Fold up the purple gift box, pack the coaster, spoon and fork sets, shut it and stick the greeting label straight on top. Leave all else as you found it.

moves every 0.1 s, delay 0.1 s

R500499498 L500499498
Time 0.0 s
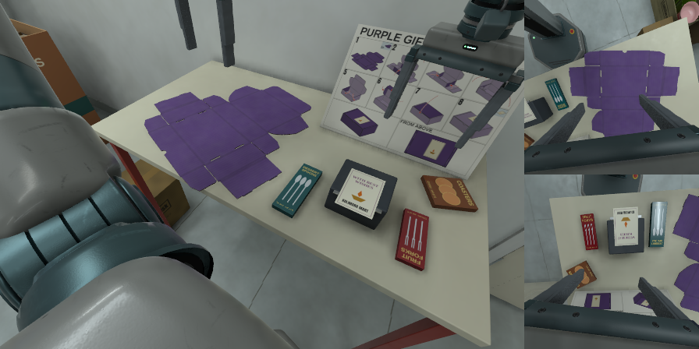C548 R584575346500600500428500569128e615519267 L472556390500600500428500569128e402499343 E544548

B500502500
B498508499
B497516498
B495525497
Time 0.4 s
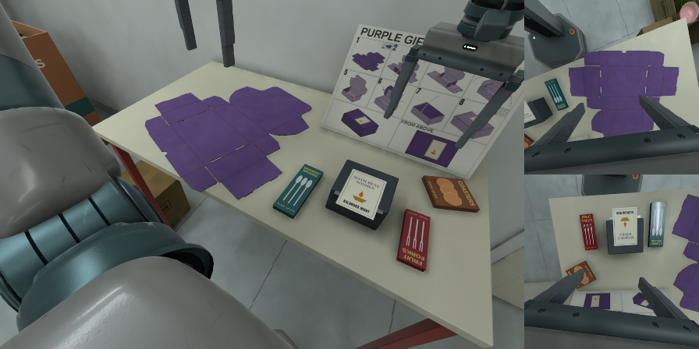C548 R583575346500600500428500569128e614519268 L472556390500600500428500569128e401499344 E544548

B494533496
B492540495
B491546495
B490552494
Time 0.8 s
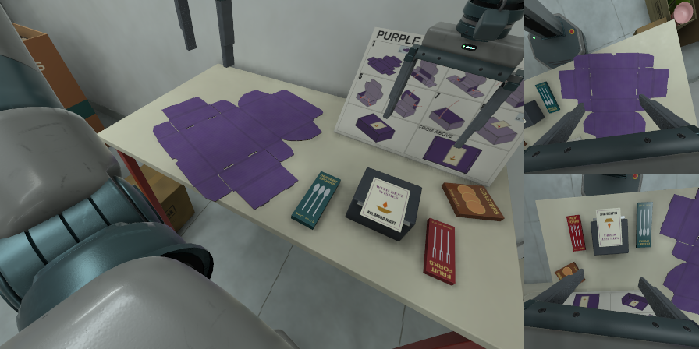C548 R583575346500600500428500569128e616519266 L472556390500600500428500569128e403499342 E544548

B489557493
B489561492
B488564492
B488566492
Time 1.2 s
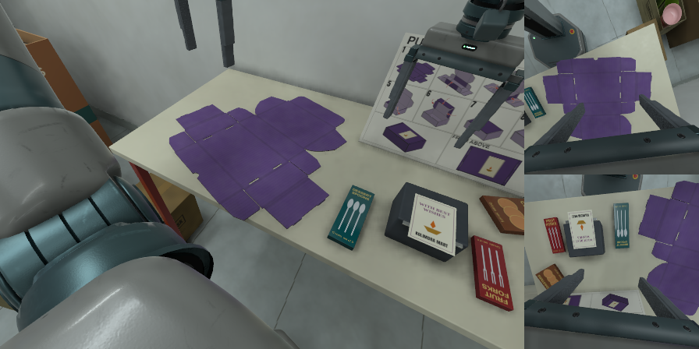C548 R584575346500600500428500569128e617519266 L472556390500600500428500569128e404499341 E544548

B487566492
B488566493
B488564493
B488562493
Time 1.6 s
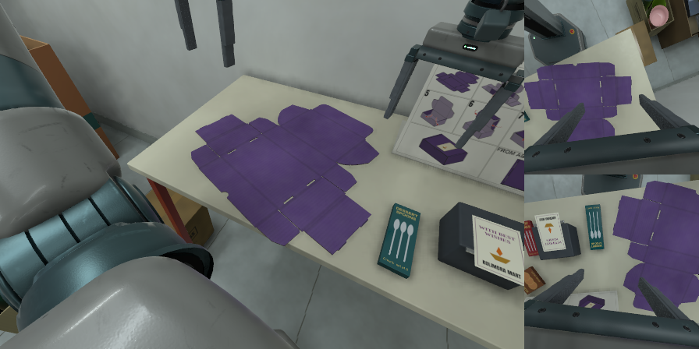C548 R584575346500600500428500569128e618519266 L472556390500600500428500569128e405499341 E544548

B489559493
B490555493
B491549494
B491542495
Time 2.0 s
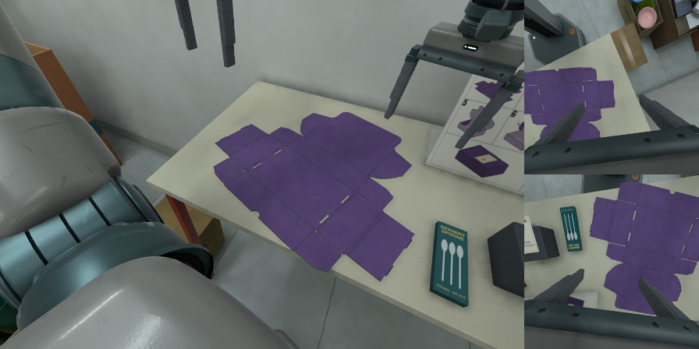C548 R584575346500600500428500569128e617519266 L473556390500600499428500569128e404499341 E544548

B493535496
B495528496
B496521497
B497512499
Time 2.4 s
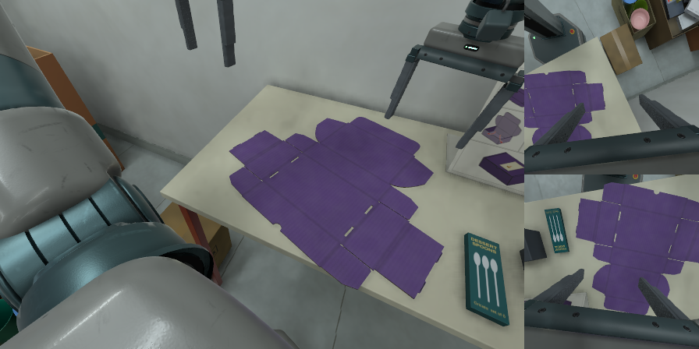C548 R584575346500600500428500569128e615519267 L473556390500600499428500569128e403499343 E544548

hold
hold
R501499498 L501498498
hold
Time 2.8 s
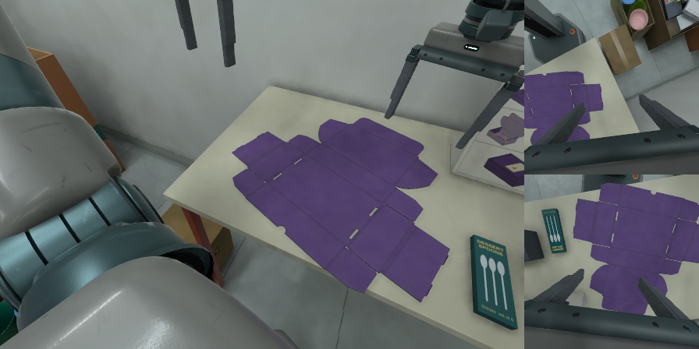C548 R584575346500600500428500569128e615519267 L473556390500600500428500569128e402499343 E544548

hold
hold
hold
hold
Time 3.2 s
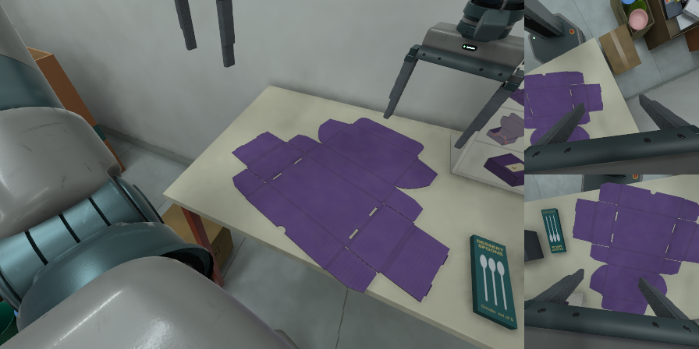C548 R584575346500600500428500569128e615519267 L472556390500600499428500569128e402499343 E544548

E496500
E476498
E446495
E414492
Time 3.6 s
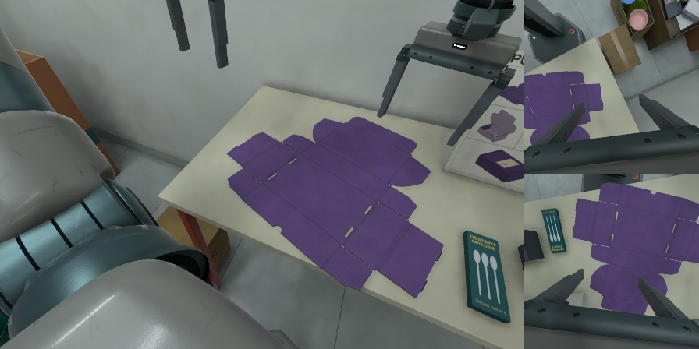C548 R578575350500600500425500566128e613519273 L465556388500600500425500566128e397499338 E541547

E395491
E395491
E416493
E449495
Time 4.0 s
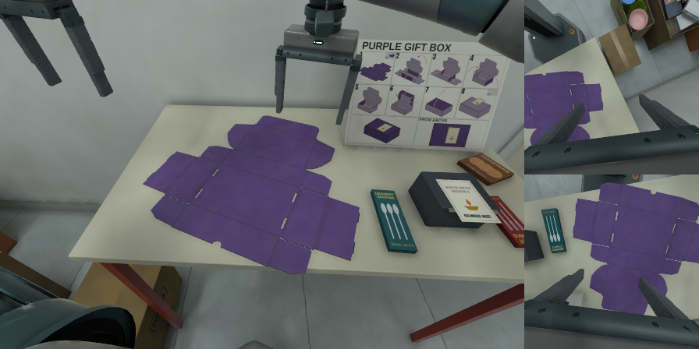C546 R522576370500600500404500530128e585520313 L403557359500600500404500529128e361500285 E517545

hold
hold
hold
hold
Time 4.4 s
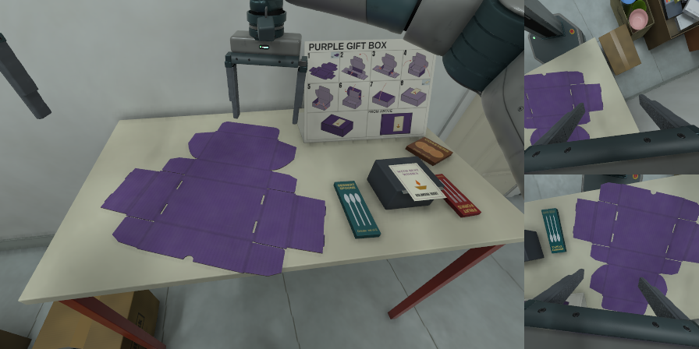C545 R504576371500600500402500517128e574520323 L387557345500600500401500517128e355500267 E510545

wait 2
R506502493500509500460 L494506504505502505500
R512505486499519499460 L486514510510505511500
R521510477498534499460 L476524518517510518500
R527513470498545499476 L470527525523514523500
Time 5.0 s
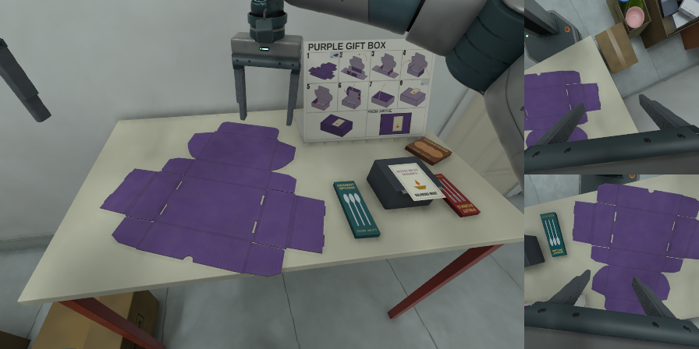C545 R506577369501600499403501526088e576520323 L386559347496600504402495519128e354501266 E510545

R532516466498552499500 L471526530527519525500
R533516464497554498500e540494488 L476520531529522524500
R531516465497553498500 L487512529528525520500e479541477
R529515466497551498500 L495506526527526517500e485528470
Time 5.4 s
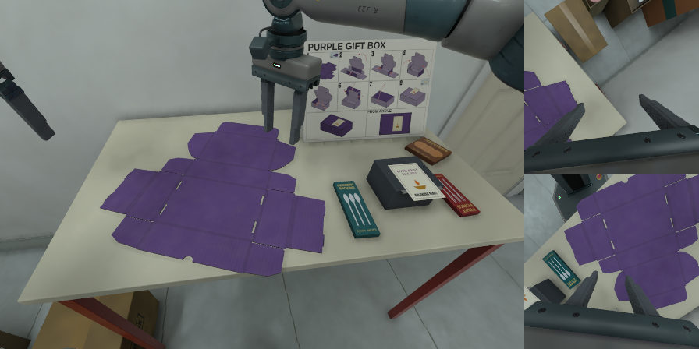C545 R515582359501600497431503572064e589519320 L375569356474590534412463531128e347512261 E510545

R528516468497549499500 L505500522525527515500e489518465
R528517470497546499500 L514497518524528513500e491515464
R525522472497542499500 L522495515524530511500
R521531476497537499500 L529494513525532509500
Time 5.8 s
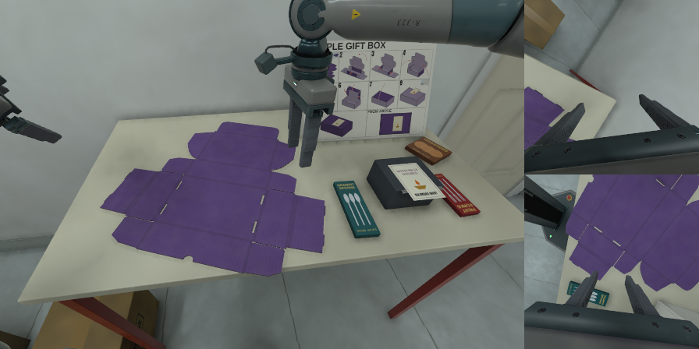C545 R524588349500600494481506598064e601516315 L375570365475570566432438540128e343520251 E510545

R516541481498529499500 L536493510526533508500
R511552486499519500500 L543491508527534507500
R507554492499511500500 L547491506526534507500
R504547495 L548492506525533507500
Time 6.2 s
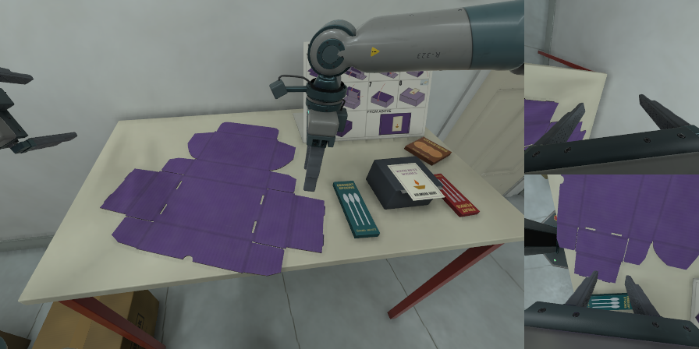C545 R530600343499600492518508598064e608521313 L386568369498545589455420540128e341525239 E510545

R502535498500502500500e498517506 L547494507523531506500
R501520498 L543496508520527506500
R500509499 L538498509517524507500
L535499509515521507500
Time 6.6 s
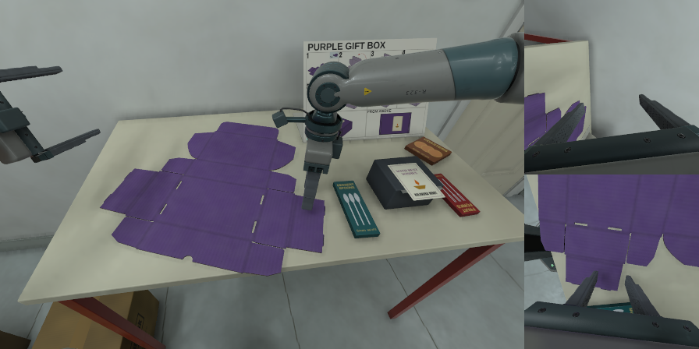C545 R531614342498600491522509597064e609527315 L401566372529521593474408529128e338539237 E510545

L533500510514519507500
L530501510512517508500
L529502511510516509500
L528502510509516509500
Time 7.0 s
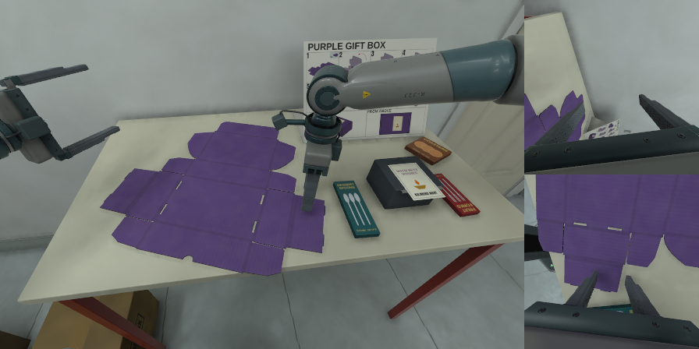C545 R531615342498600492522509597064e609527315 L413566376551508586489402516128e337553246 E510545

L528503512509516510500
L533505516510521514500
L540507520511526520500
L540508521510528526500
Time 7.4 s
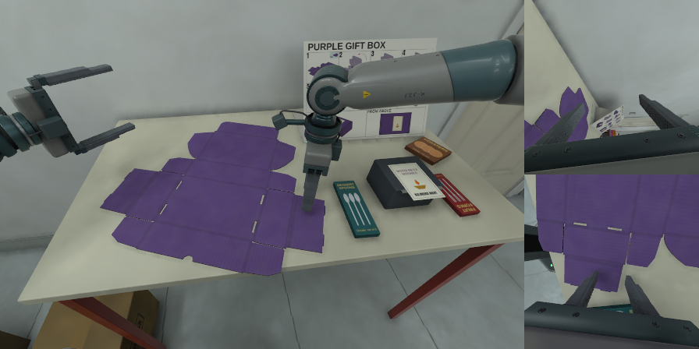C545 R531614342498600492522509597064e609527315 L423568381567508574504400506128e338557259 E510545

L536510520508528530500
L526512515504526533500
L518513510500525535500
L509513503495522537500
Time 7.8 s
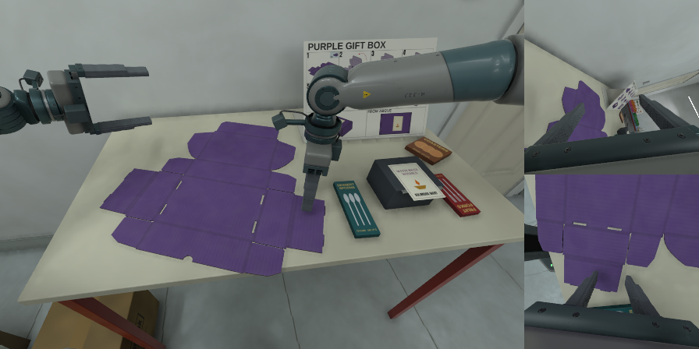C545 R531615341498600492522509597064e608527315 L434572387582528551537408490128e343552278 E510545

L504513497492520539500
L500513491489517540500
L499514486487515540500
L499516480486513540500e533461547
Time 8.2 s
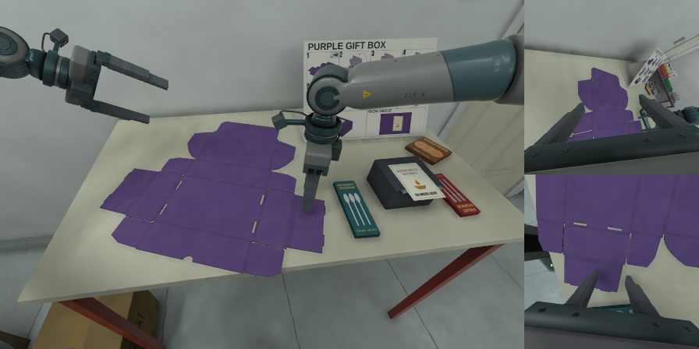C545 R531615341498600492522509597064e608527315 L436577386570565528570431485128e351542294 E510545

L500517476485512541500e536458544
L503518473485510541500e542456545
L505519472487509541500
L506529476490507535500
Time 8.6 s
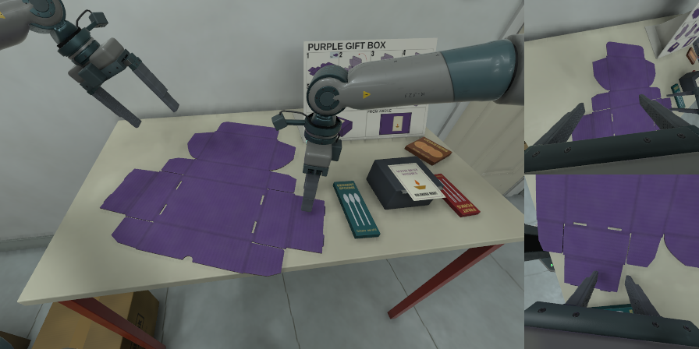C545 R531615341498600492522509597064e608527315 L436582380541591510591461483128e360532304 E510545

L505541481493506527500
L503557488496504516500
L501567494498502508500
L501563497e503523511
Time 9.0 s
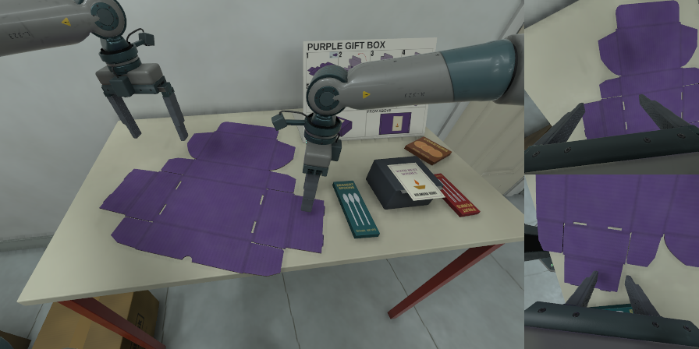C545 R530615341498600492522509597064e608527315 L437595374508600499597492478128e370527315 E510545

L501550498e502519508
L502530498e502510505
L502514498
hold
